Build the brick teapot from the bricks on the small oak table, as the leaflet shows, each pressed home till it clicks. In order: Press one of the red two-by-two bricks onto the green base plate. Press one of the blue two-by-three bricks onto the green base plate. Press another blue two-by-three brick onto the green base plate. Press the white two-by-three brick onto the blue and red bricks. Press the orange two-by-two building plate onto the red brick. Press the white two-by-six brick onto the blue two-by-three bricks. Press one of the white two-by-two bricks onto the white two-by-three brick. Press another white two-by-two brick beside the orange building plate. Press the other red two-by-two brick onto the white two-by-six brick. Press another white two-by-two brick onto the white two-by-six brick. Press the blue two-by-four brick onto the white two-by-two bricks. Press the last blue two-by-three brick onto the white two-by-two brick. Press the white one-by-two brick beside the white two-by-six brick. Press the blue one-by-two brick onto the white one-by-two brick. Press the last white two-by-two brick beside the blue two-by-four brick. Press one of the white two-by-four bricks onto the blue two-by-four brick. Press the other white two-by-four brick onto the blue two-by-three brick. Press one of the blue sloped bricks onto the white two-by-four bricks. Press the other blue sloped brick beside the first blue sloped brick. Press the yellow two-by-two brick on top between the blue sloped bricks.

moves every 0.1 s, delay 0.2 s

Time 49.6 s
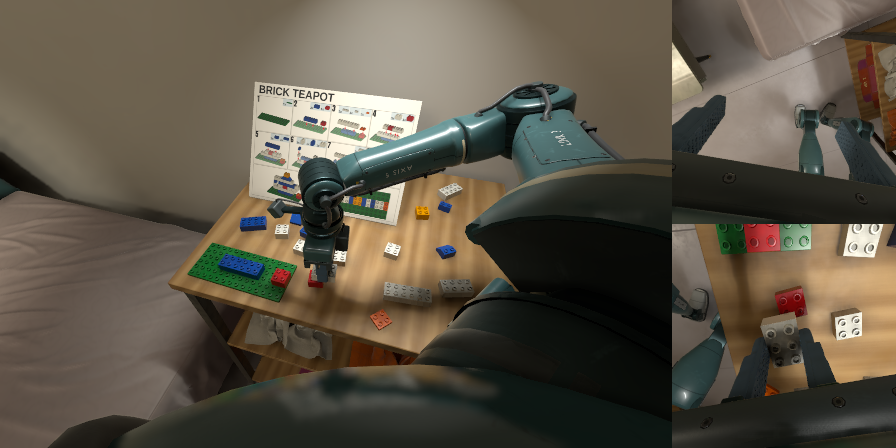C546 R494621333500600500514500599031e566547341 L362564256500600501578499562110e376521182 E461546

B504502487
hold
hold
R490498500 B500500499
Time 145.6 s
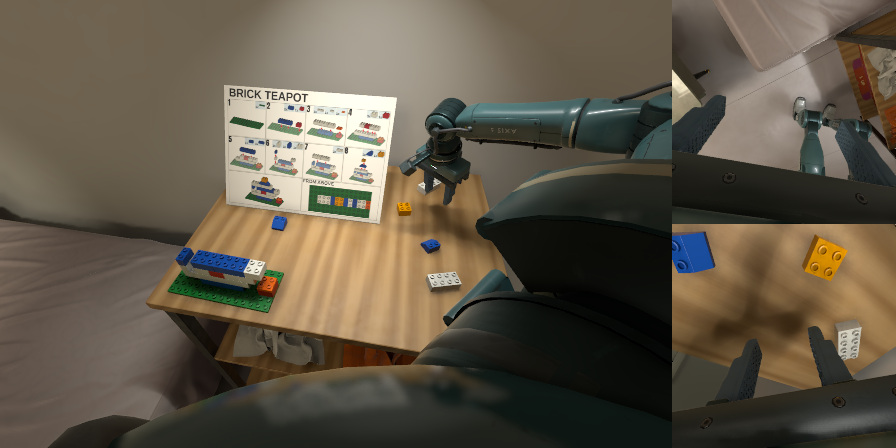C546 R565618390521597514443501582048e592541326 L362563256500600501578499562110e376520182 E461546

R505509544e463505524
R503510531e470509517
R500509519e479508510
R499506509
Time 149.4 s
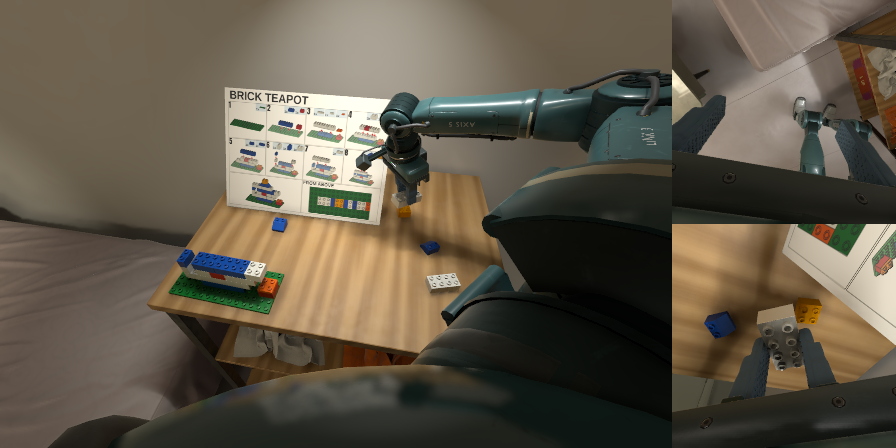C546 R537612377525596509465500594031e584540332 L362564256500600501578499562110e376521182 E461546

R453496477500509500500
R452495477500509500500
R452495477500509501500
R453496477500509501500
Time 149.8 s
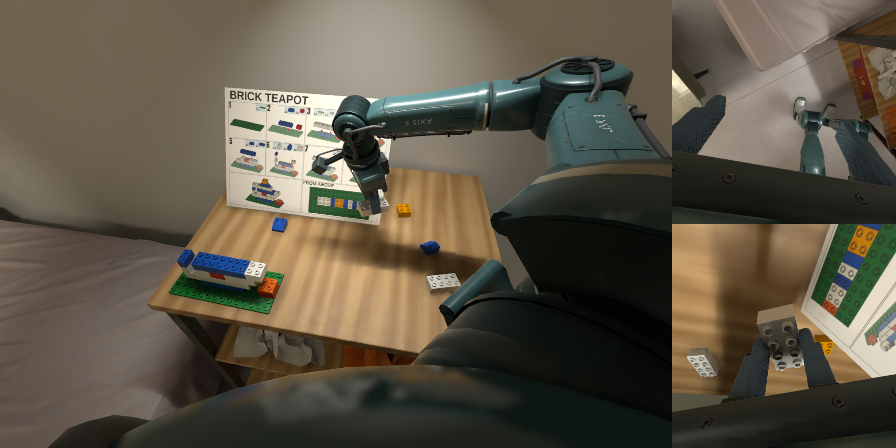C546 R516610367526596506478500598031e570539340 L362564256500600501578499562110e376521182 E461546

R453497477500509500500
R453497478499509500500
R452496478500509500500e456498507
R452496477500508500500
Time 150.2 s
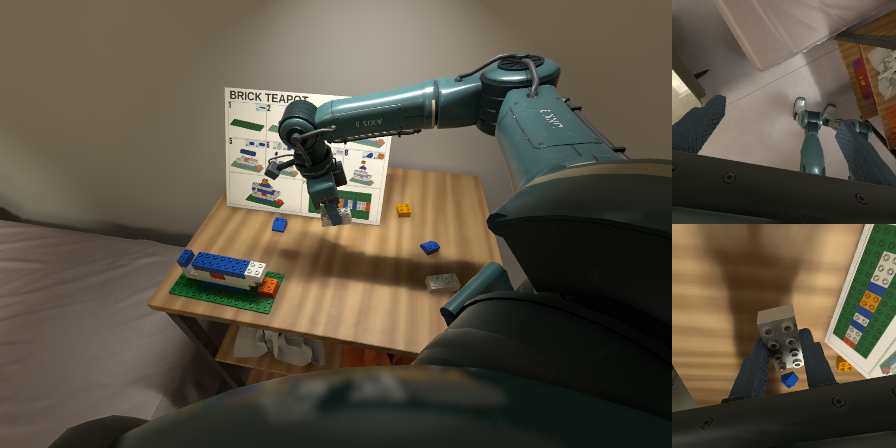C546 R492608356526597501494500600031e553540345 L362564256500600501578499562110e376520182 E461546

R452497477500508500500
R453498477500509500500
R453498478500509501500
R452498478500509501500
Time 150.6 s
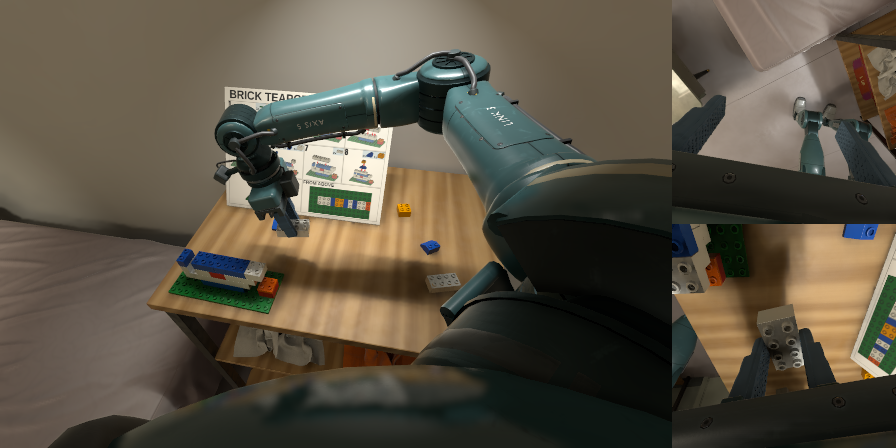C546 R471606346527596498507500600031e532540346 L362564256500600501578499562110e376520182 E461546

R453499478500509500500
R457500480500508500500
R463502482500506501500
R476506488500504501500
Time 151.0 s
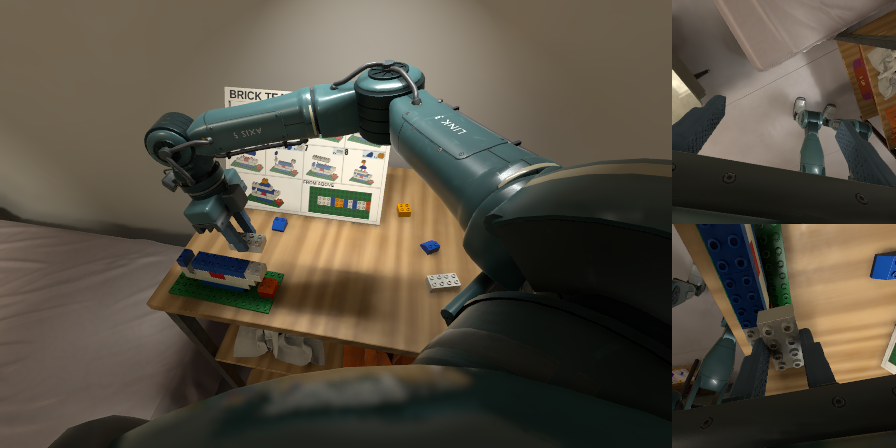C546 R453606338527596495519500598031e512542341 L362564256500600501578499562110e376520182 E461546

R488509495
R496507499500501500500
hold
R500500500
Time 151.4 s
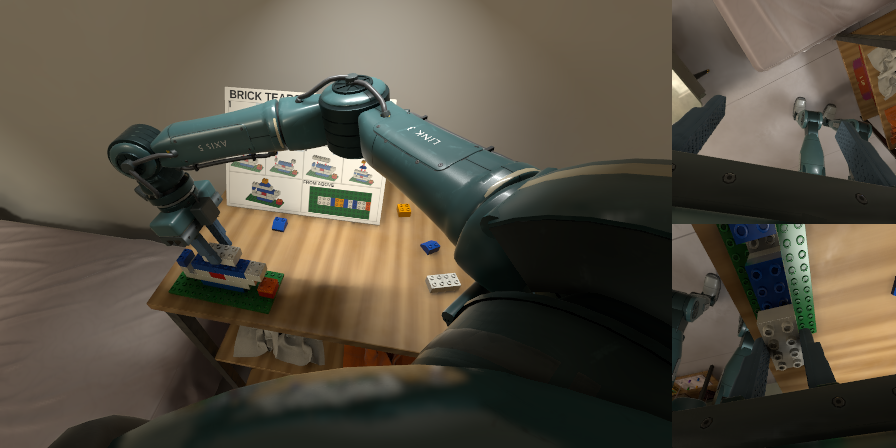C546 R446609335526596494523500597031e505544338 L362564256500600501578499562110e376520182 E461546

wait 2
R499502500
R499504500501500501500
R499505500
R500504500
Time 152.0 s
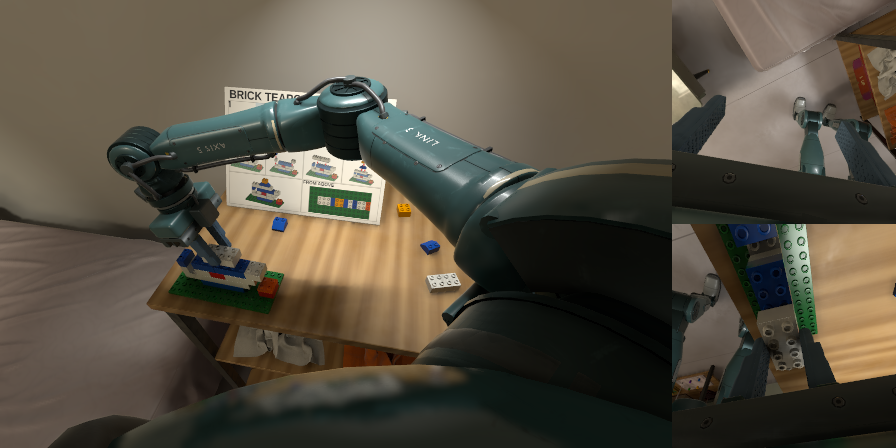C546 R445610335526596494523500597031e505544338 L362564256500600501578499562110e376520182 E461546

R500504500
R500504500
R500506500
R501509500
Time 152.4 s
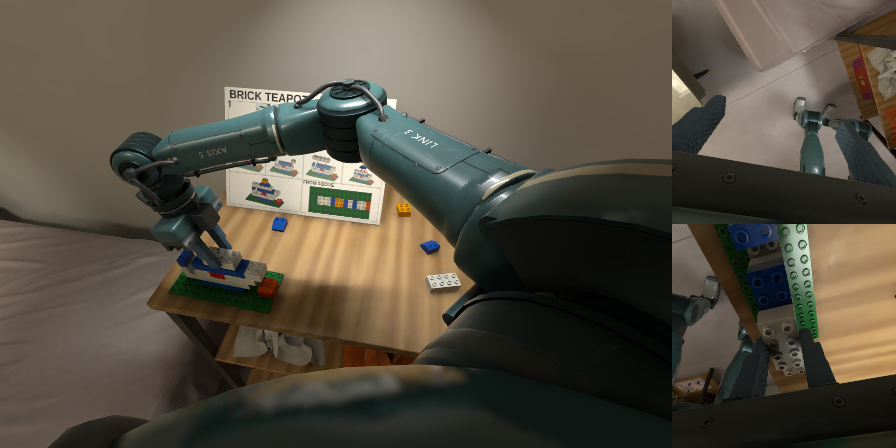C546 R445611335525597495523499597031e505545338 L362564256500600501578499562110e376520182 E461546

R502513500
R503516500499500499500
R503515500
hold
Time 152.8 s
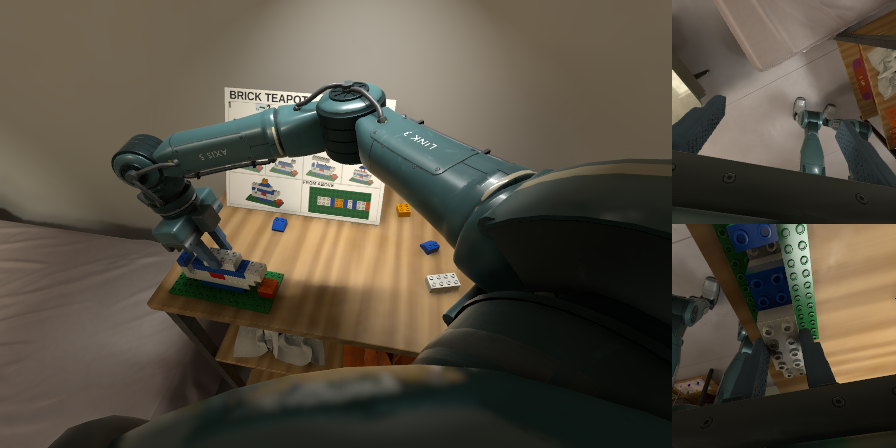C546 R445612335525597495523499597031e505546338 L362564256500600501578499562110e376520183 E461546

hold
R501507500500500500500
R500502500500500500512
R500501500
R500500500
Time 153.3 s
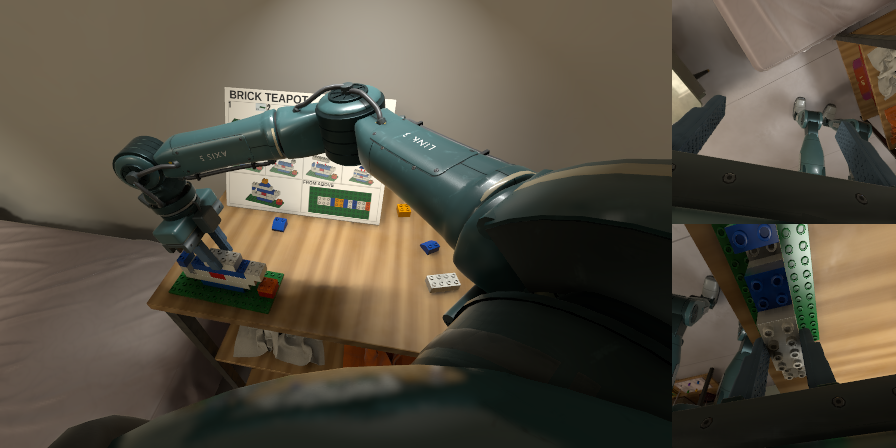C546 R445612335525597495523499597037e505545337 L362564256500600501578499562110e376520182 E461546

R500499500
R500498500
R503490499500499501500
R509482498500498502500
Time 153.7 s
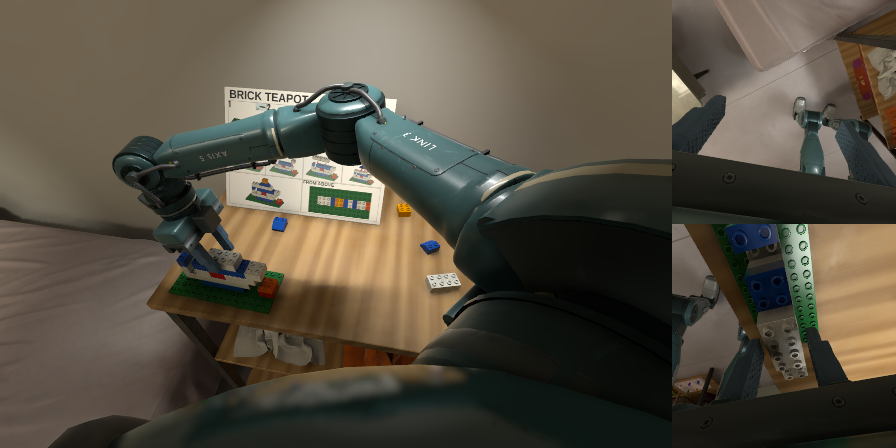C546 R446612335525597495523499597043e505545337 L362564256500600501578499562110e376520182 E461546

R526484495501497503500
R543492491501496503505
R551497491500495503500
R553498493500495503500e555492512
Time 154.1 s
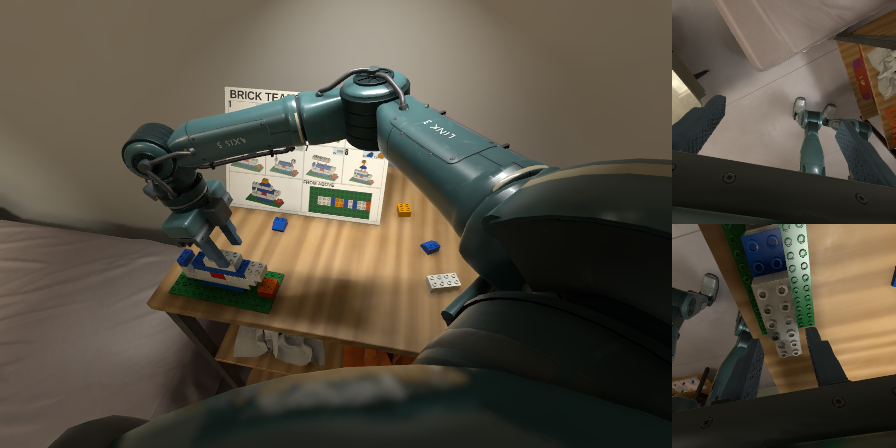C546 R456606332522598497518499598045e518542343 L362564256500600501578499562110e376520182 E461546

R553499494500496503500
R553500494500497502500
R554501496500496502500
R554502497500496502500
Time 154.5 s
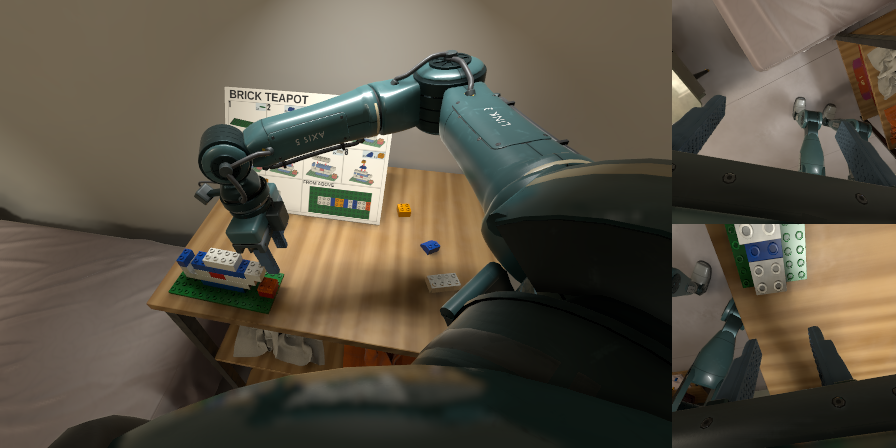C546 R482606329516599499511499599048e542539346 L362564256500600501578499562110e376520182 E461546

R553502498500496502500
R552503500500496502500
R552503501500497502500
R553504502500497502500
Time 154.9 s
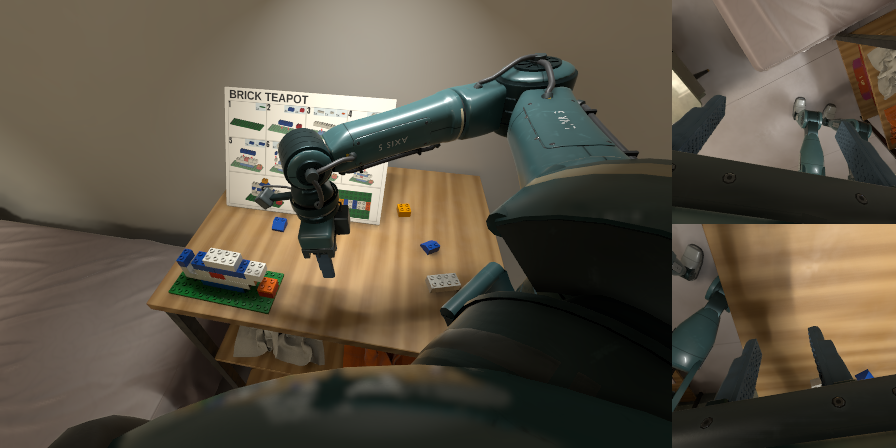C546 R506607328512599500505499600048e569540341 L362564256500600501578499562110e376520182 E461546

R553505503500496503500
R552506504499496503500
R552508505500496502500
R552510507500496502500
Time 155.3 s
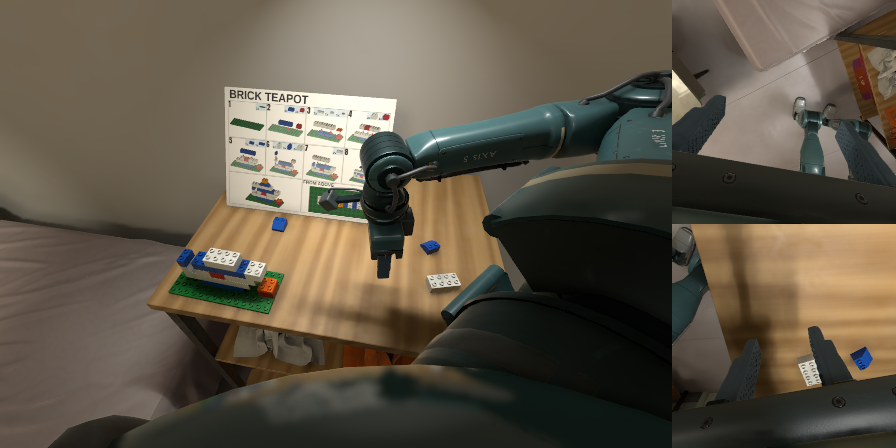C546 R526609329508600500500500600048e595540323 L362564256500600501578499562110e376520182 E461546

R550513508500496503500
R548517509500496503500e526495453
R540522508500496503500e516497465
R530525507500496502500e508497481
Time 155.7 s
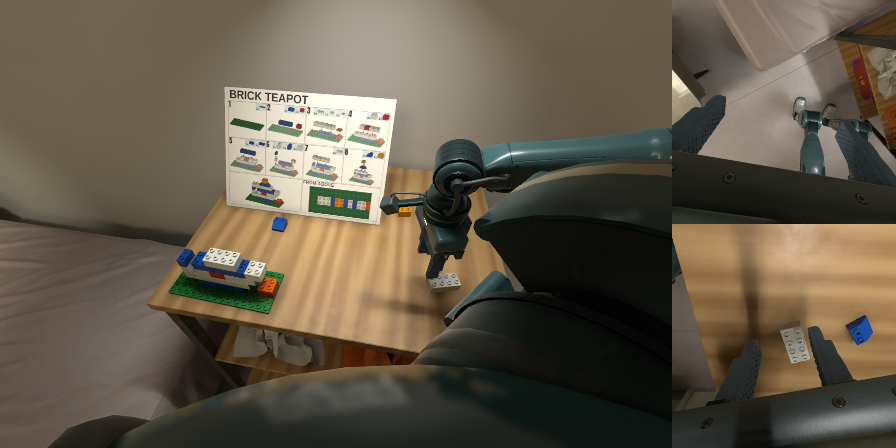C546 R551616332503600501493500600048e611537300 L362564256500600501578499562110e376520182 E461546

R517524505500497502500e502498495
R507520502500498501500e499500503
R502512500
R500504500
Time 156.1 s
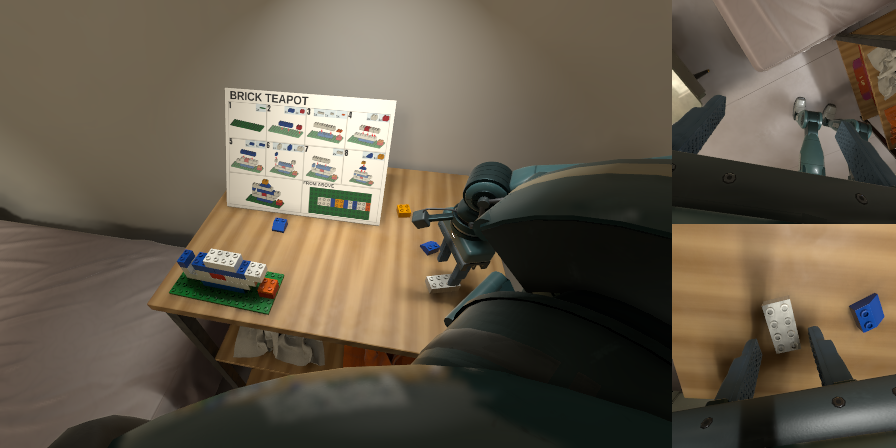C546 R557626334500600500489500599048e613537296 L362564256500600501578499562110e376521182 E461546

hold
hold
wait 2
R499505499
R499512497499500500500
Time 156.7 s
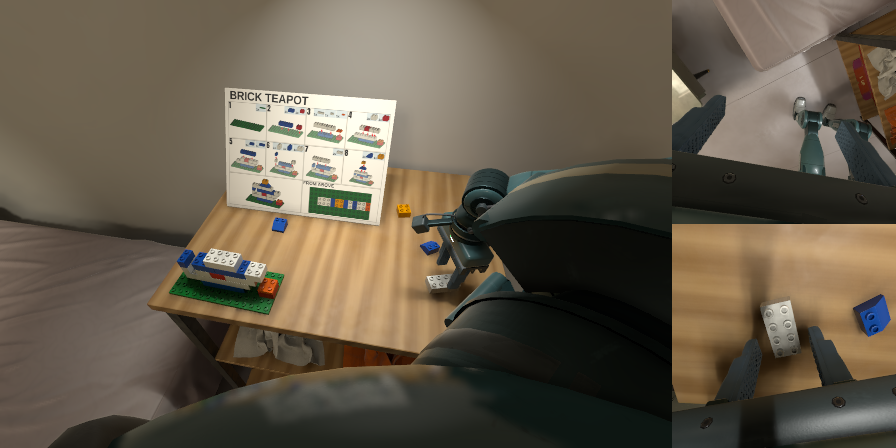C546 R557627334500600500489500599048e612537296 L362564256500600501578499562110e376521182 E461546

R499516498
R499515499
R500511499
R500506500
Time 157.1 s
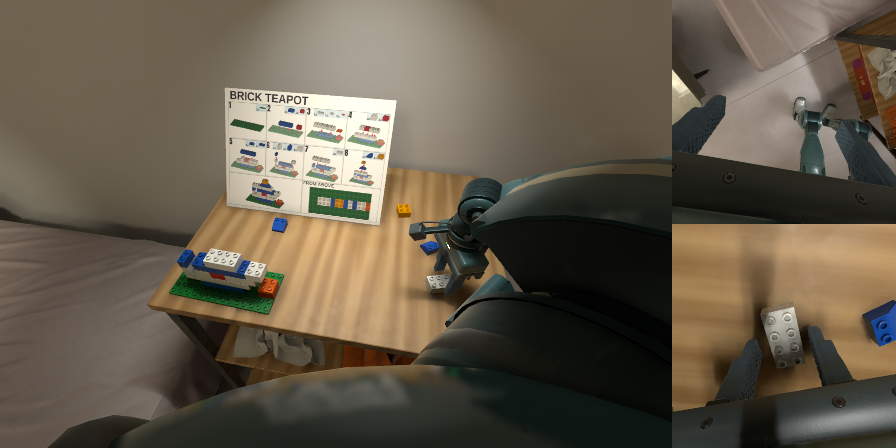C546 R557633333500600500489500599048e611537300 L362564256500600501578499562110e376521182 E461546

R500503500
R500501500
hold
R500500500500500500460
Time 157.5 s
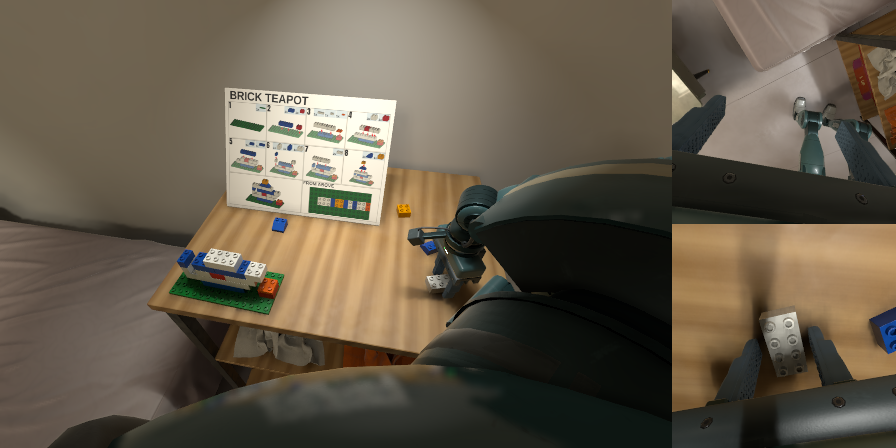C546 R557634333500600500489500599048e610538301 L362564256500600501578499562110e376521182 E461546

R500500500500500500460
R500500500500500500460
R500500500500500500464
hold
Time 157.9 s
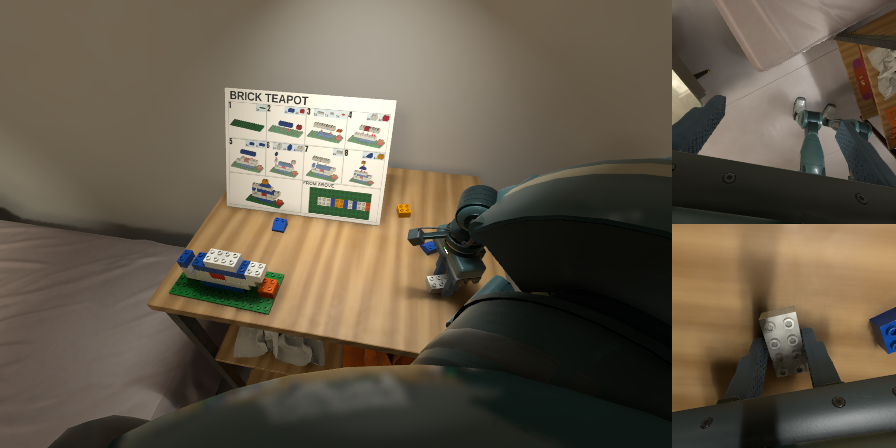C546 R557634333500600500489500599031e610538301 L362564256500600501578499562110e376521182 E461546

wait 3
R500488500500501500500
R498474500
R489464500500502500500e505502488
R479461501500503500500
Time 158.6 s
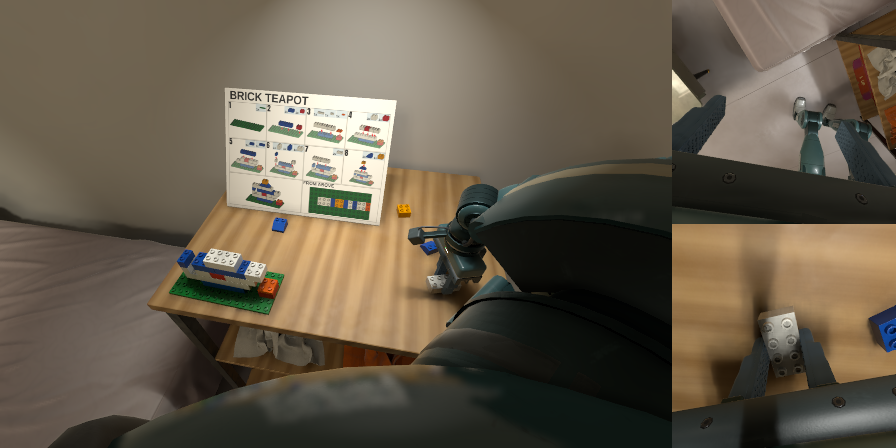C546 R557631333500600500490500599031e612537298 L362564256500600501578499562110e376521182 E461546

R468465502500504500500
R459471501500504500500
R453477501500504500500
R451482502500503500500
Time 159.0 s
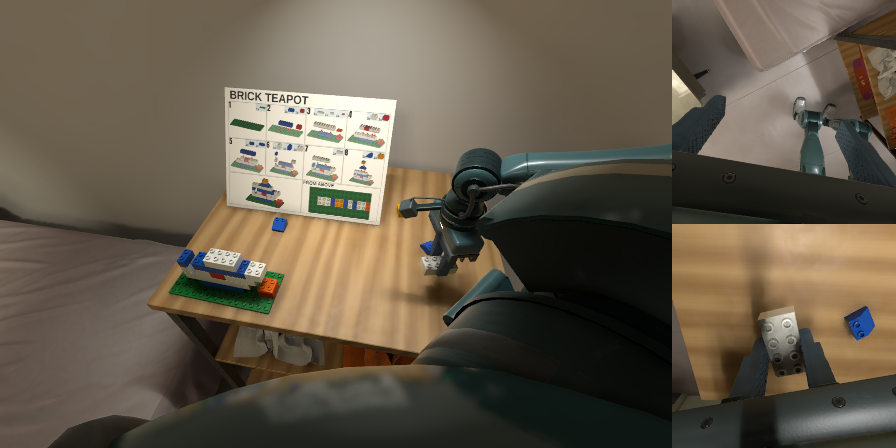C546 R546615334500600500495500600031e609538304 L362564256500600501578499562110e376520182 E461546

R450486501499503500500
R450489501500503500500
R449491502500503500500
R449492502500503501500e453497538
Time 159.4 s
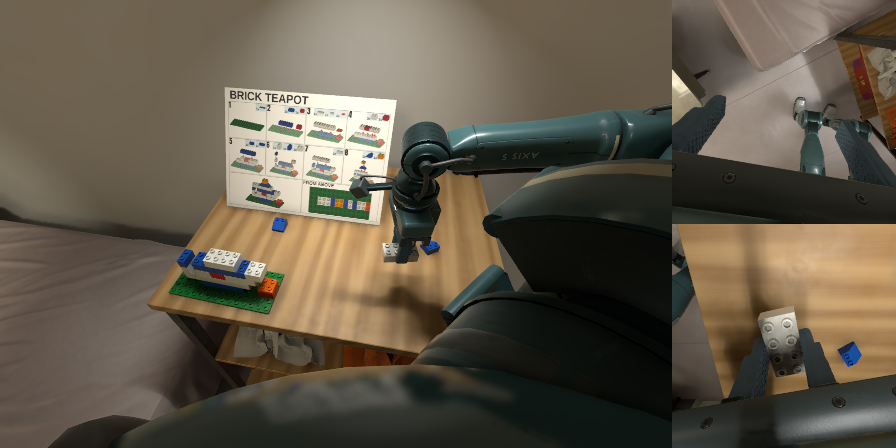C546 R521606335501600500500500600031e594539324 L362564256500600501578499562110e376520182 E461546

R449494502500504501500e451495532
R448495502500503501500e449496528
R448496501500503500500e448498523
R449497501500503500500e448498518
